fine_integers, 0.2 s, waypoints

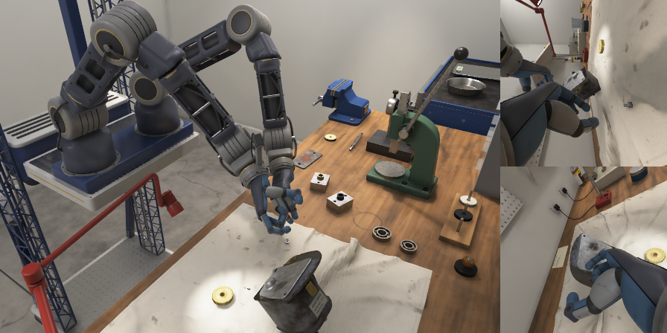R 855 -120 198, 97 19 -17, 8 -87 -49, 32, tips 13 9 92, 13 71 92, 6 37 63, -8 34 56. L 783 0 79, 66 -16 -73, -9 95 -30, 6, tips 13 -26 104, 13 -53 105, 5 -36 62, -8 -34 55. Camera 1123 -674 704, -48 70 -54, 83 56 -1
85468,-11993,19821,-20822,3432,-16699,3232,1281,878,9177,1264,7077,9243,569,3663,6292,-827,3398,5559,78324,18,7929,-2495,24032,-3222,645,1265,-2574,10397,1301,-5334,10541,540,-3624,6245,-834,-3376,5513

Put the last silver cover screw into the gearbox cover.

86396,-11292,21194,-20095,2130,-16813,3841,1281,378,9777,1264,7677,9943,568,3662,6282,-829,3398,5549,77944,-679,5937,-1293,23792,-1540,671,1269,-2575,10402,1285,-5314,10532,537,-3616,6245,-832,-3376,5523
